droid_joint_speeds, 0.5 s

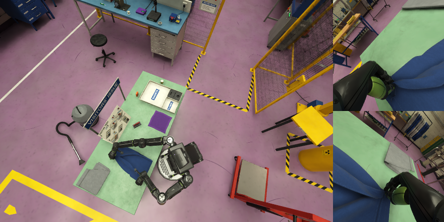R joints 85 22 -55 9 85 -65 -53, 705 -345 40, 0 0 -100, 85 52 0, 0, tips 15 51 122, 23 61 126, 4 63 123, -13 59 121, -27 60 110. L joints 103 10 -110 90 75 -82 112, 516 16 38, -12 -7 -99, -85 -51 14, 0, tips 18 -36 123, 21 -50 125, 5 -45 125, -13 -47 122, -28 -49 109. Torso joints 307. Base. Camera 329 43 1893, -22 -35 -91, -91 40 7

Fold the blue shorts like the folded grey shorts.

[-0.05, 0.06, -0.13, 0.15, 0.11, 0.03, 0.08, 1.00, 0.000, 0.000, 0.000, 0.000, 0.000, 0.000, 0.000, 0.000, 0.000, 0.000, 0.000, 0.000, 0.000, 0.000, 0.000, -0.06, 0.06, 0.06, -0.09, 0.14, 0.03, -0.14, 1.00, 0.000, 0.000, 0.000, 0.000, 0.000, 0.000, 0.000, 0.000, 0.000, 0.000, 0.000, 0.000, 0.000, 0.000, 0.000, 0.000, 0.000, 0.000, 0.000]
